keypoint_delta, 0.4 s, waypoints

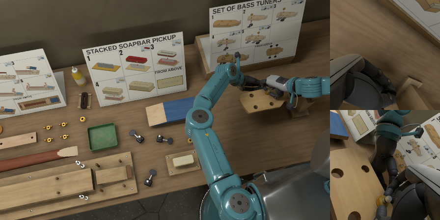R 434 1121 518, -1 100 0, -66 -1 75, 8, tips 17 30 107, 18 62 109, 7 44 63. L 421 1142 562, 99 12 -5, 12 -99 0, 0, tips 15 -38 124, 23 -53 125, 6 -53 126. Base. Camera 1273, 0 93 36, 100 0 0

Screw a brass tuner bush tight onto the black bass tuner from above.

R499501497483501504526501501t502515491i504483490m500500500 L500500500500500500500500500t502485495i499505498m499511494 B500500500
